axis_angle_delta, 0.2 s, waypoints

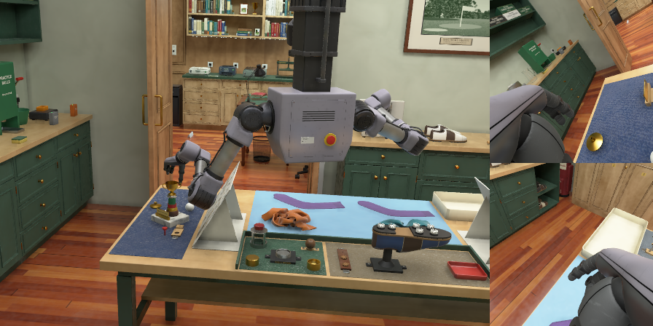R 480 -572 375, 41 24 -88, -9 -95 -30, 63, tips 15 -7 124, 25 99 126, 5 44 74, -11 40 66, -27 38 59. L 498 443 194, 23 10 -97, -89 -38 -25, 85, tips 15 1 125, 25 -99 125, 5 -99 125, -11 -40 66, -27 -37 59. Base. Camera -1726 699 906, 93 -25 -27, -25 -97 3

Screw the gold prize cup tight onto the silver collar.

right position: 0.0 0.0 0.0; gripper: 6.3; thumb: 0.0 0.0 0.0; index: 0.0 0.0 0.0; middle: 0.0 0.0 0.0; ring: 0.0 0.0 0.0; little: 0.0 0.0 0.0
left position: -3.5 1.2 -0.1; rotation: -0.10 0.22 0.97 0.5; gripper: 8.9; thumb: 0.1 0.4 -0.1; index: 0.0 0.1 0.0; middle: 0.0 0.0 0.0; ring: 0.0 0.0 0.0; little: 0.0 0.0 0.0
base: 0.0 0.0 0.0
